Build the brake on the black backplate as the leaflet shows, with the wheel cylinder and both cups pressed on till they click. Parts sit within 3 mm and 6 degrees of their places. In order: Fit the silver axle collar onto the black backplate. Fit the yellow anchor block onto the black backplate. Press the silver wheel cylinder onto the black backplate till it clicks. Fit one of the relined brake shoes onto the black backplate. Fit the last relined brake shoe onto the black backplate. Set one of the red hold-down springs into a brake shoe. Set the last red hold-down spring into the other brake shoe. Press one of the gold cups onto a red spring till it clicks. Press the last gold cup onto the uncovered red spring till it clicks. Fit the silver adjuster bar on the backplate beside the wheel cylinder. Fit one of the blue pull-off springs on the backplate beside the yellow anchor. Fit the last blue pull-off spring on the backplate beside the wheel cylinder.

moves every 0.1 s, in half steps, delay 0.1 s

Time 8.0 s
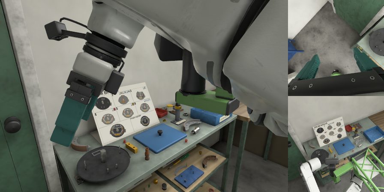C518 R466537312455589491493507600094e536515254

hold
R500496500
R500488500e500488500
R500476500e500476500
R500464500e500464500
R500456500e500458500
R502446500e500452502
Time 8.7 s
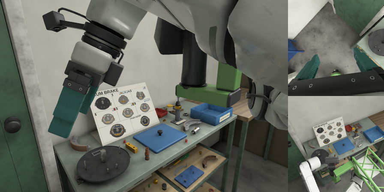C518 R466532312455589491493507599094e536510254

R502450500e500454502
R500456500e500458500
R500458500e500460500
R500460500e500462500
R500462500e500464500
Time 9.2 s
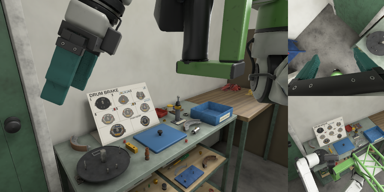C518 R466519312455589491493507600094e536498254

R500466500e500466500
R502466500e500466500
R502466500e500464500
R500464500e500462500
R500462500e500462500
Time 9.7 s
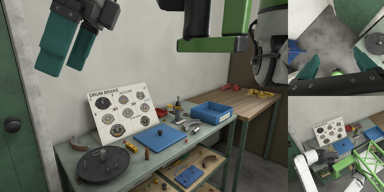C518 R466510312455589491493507599094e536489254

R500462500e500464500
R500464500e500466500
R500468500e500468500
R500468500e500468500
R500468500e500468500
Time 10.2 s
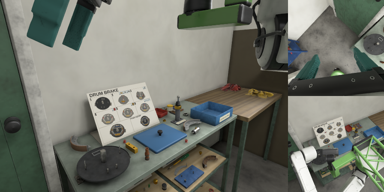C518 R466500312455589491493507600094e536480254

R500468500e500468500
R502466500e500468500
R502470500e500468498
R500478500e501472496
R500490500
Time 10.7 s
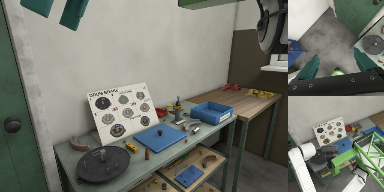C518 R466492312455589491493507600094e536471254

hold
R500498500
hold
hold
hold
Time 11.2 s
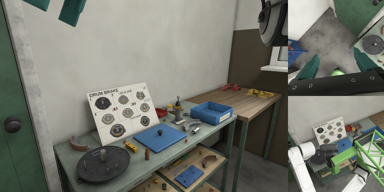C518 R466491312455589491493507600094e536469254

B501500500
B504499499
B509498498
B515496498
B519495497
B523495495
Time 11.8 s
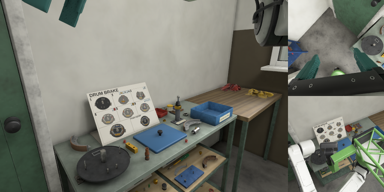C518 R464491316454589491493507600094e533469258

B528493495
B532492494
B536491493
B539491493
B541491493
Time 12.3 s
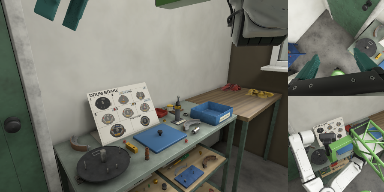C518 R457491334454589492495507600094e525469274

B542490493
B543489492
B543489492
B543490492
B542490492
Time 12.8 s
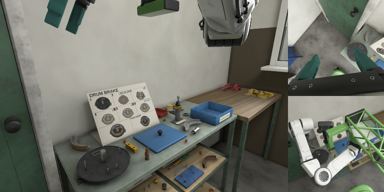C518 R447491360454589493498507600094e513469298

B540490493
B538490493
B536491493
B532493494
B528494495
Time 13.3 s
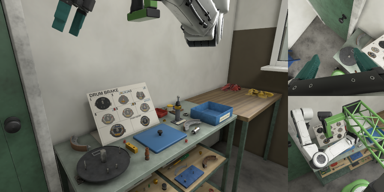C518 R438491385454589494501507600094e502469321

B524494496
B519495497
B514497497
B509498498
B505499499
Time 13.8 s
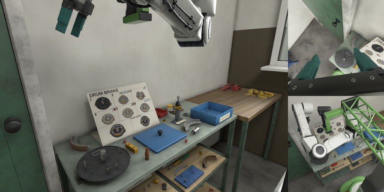C518 R434491398454589495502507600094e497469333

hold
hold
hold
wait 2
E502507
E508527
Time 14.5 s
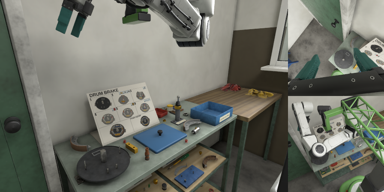C518 R433491400454589495503507600094e496469335

E516551
E520564
E518554
hold
hold
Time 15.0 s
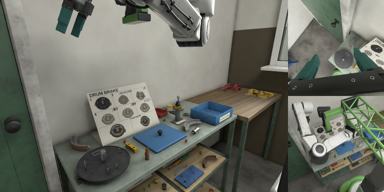C518 R433491400454589495503507600094e496469335

hold
hold
hold
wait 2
R486516517523492499500
R471534534548482499500
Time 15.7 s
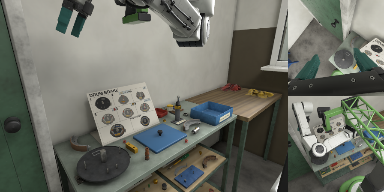C518 R433491400454589496502505600094e496469335

R461546552566474497500
R458546564578468494500
R455542578590466486500e485636511
R454534588599466480500e491648522
R457518595604468475500e490656541
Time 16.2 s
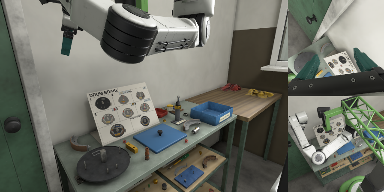C518 R422502416455578543475443578094e491497335

R462500600607472472500e492658560
R470476602610482471500e494652577
R478452602611490473500e497644592
R488430592610500477500e499632607
R498412578608508485500
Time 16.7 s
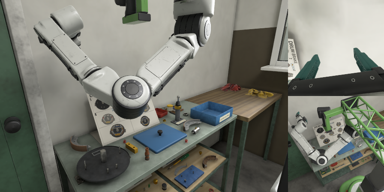C518 R414497442458522588445416494094e489536352

R508400551609510493500
R514402526607508501500
R511428496596498502500
R502458474586488502500
R497486462571482496500
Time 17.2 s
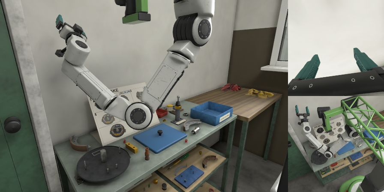C518 R415476450461444574440454434094e493564387

R489510467554480488500
R485518468543478483500e551534572
R484520472537480482500e544524564
R486516480529486482500e534516555
R488510491523490481500e525508551
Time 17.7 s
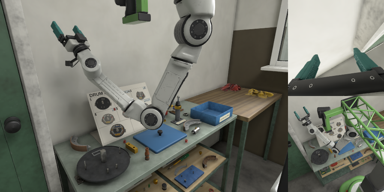C518 R412479442443426537450495413094e507576410

R489506493521492480500e519506552
R491506494521492480500
R489506493521494480500
R491502496524496479500
R495498497528498478500
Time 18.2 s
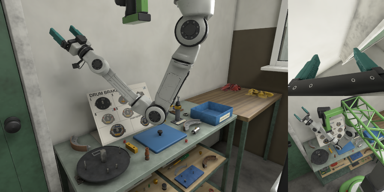C518 R408482441429433520457520412094e513577424

R496498499530500476500
R496498499530500476500
R499500498537500474500e507480565
R505506497551502467500
R511512496562502463500
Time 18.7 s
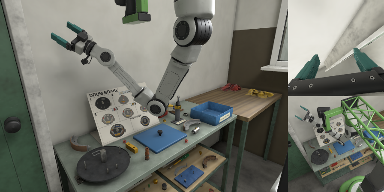C518 R407483440415448502465555424094e515574441

R521526497571502461500e529458603
R529542499578500459500e540448610
R538558503580498457500e549444604
R546566505578496459500e552440594
R553572509573492460500
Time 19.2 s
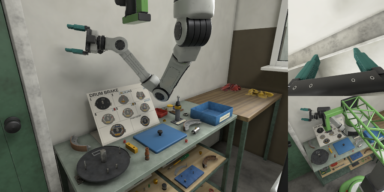C518 R415494440403489481493597478094e524563466

R558576516569490461500
R563578521565488462500
R566578524561488461500
R565574528552488463500
R563568529543490465500
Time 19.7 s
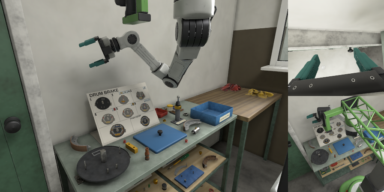C518 R431514445409535479526589537094e540549484

R561562529536490468500
R559556528532490471500e547456526
R553550529527492473500
R547544526522494476500
R542538522517496479500
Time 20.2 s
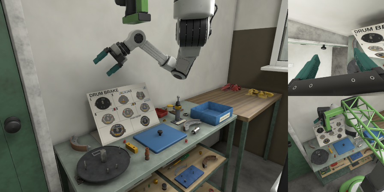C518 R445529452422561486541567562094e553538491

R542534524515498481500
R538534523513498480500
R535532525510498482500
R533530524510500484500
R533528524508502485500
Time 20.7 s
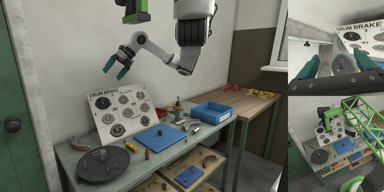C518 R457539459435576494550549571094e561533492

R528524519507500487500
R524522518505500487500
R521516515504502491500
R516512512504502493500
R509506506
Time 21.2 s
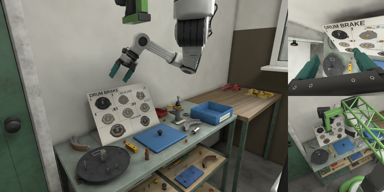C518 R463545464443582499556540573094e566531492

hold
hold
R519508515500502498463
R539518534499502496500
R559528553500504492500
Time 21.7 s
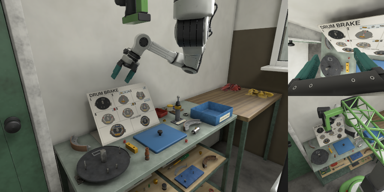C518 R467547467445584500557538573094e569531492

R572536562501506488500
R584542569502510484500
R592546573500510484500
R594550574500510484500
R593552569500508484500
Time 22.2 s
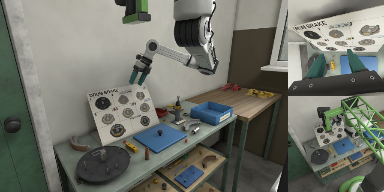C518 R487557484455589503566531569057e589532482

R593552567500508484500
R595550568500510484500e549496458
R597550566498510481500e544494463
R598548564498510481500e538490470
R600548565498508483500
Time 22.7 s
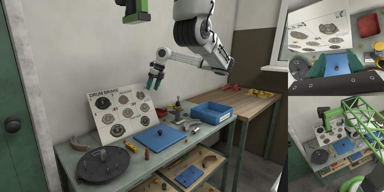C518 R512571502470595505575520563057e605531470

R600546563498510483500
R601546561498510483500
R601546559498510483500
R604548556497508485500
R604548554497508485500e511492490
